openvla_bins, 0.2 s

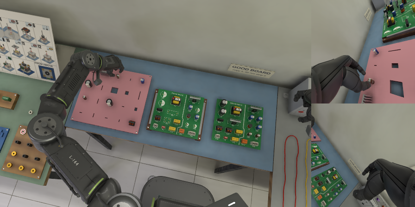R 399 15 684, 0 32 95, -4 -95 32, 29, tips 13 10 104, 12 68 105, 6 37 63, -8 34 56, -18 32 50. L -165 -130 1047, 0 33 94, -86 49 -17, 11, tips 12 -23 105, 13 -56 105, 6 -36 62, -8 -34 55, -18 -33 50. Base. Camera 1009, 0 -32 -95

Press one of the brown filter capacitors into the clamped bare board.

128 128 128 128 128 128 93 128 128 128 128 128 128 128 128 128 128 128 128 128 128 128 128 129 131 128 128 128 34 128 128 128 128 128 128 128 128 128 128 128 128 128 128 128 128 128 128
